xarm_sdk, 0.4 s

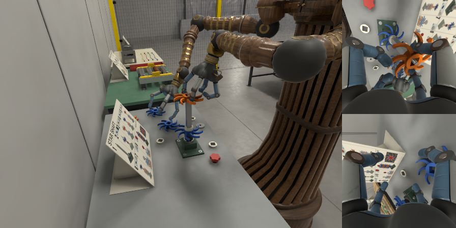R 766 -209 137, 64 36 -68, -77 39 -51, 127, tips 0 -68 179, 80 0 179, 0 79 179, -67 0 179. L 610 14 295, 39 -1 -92, 58 78 24, 69, tips 0 54 177, 34 0 132, 0 -34 132, -52 -1 180. Base. Camera 882 818 669, -16 -87 -48, -98 21 -6
right.set_servo_cartesian([766.2, -208.5, 136.7, -143.2, 31.5, -95.6])
right.set_gripper_position(554)
right.move_thumb(0.0, -67.5, 179.0)
right.move_index(79.9, -0.1, 179.3)
right.move_middle(0.2, 79.4, 178.7)
right.move_ring(-66.8, 0.5, 178.9)
left.set_servo_cartesian([609.9, 13.9, 294.8, 165.4, 17.9, 138.6])
left.set_gripper_position(300)
left.move_thumb(0.0, 54.1, 176.9)
left.move_index(33.9, -0.3, 132.3)
left.move_middle(0.0, -34.5, 132.0)
left.move_ring(-52.1, -0.9, 179.7)
base.move(0.0, 0.0, 0.0)

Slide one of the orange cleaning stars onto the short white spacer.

right.set_servo_cartesian([765.9, -208.4, 137.1, -143.2, 31.5, -95.6])
right.set_gripper_position(555)
right.move_index(79.8, -0.1, 179.4)
right.move_middle(0.2, 79.8, 178.7)
right.move_ring(-66.5, 0.2, 178.8)
left.set_servo_cartesian([609.8, 13.7, 242.0, 165.3, 18.1, 138.6])
left.set_gripper_position(233)
left.move_thumb(0.0, 47.2, 175.1)
left.move_index(34.6, -0.3, 132.6)
left.move_middle(0.1, -34.6, 131.9)
left.move_ring(-38.6, 8.1, 175.9)
base.move(0.1, 0.0, 0.0)
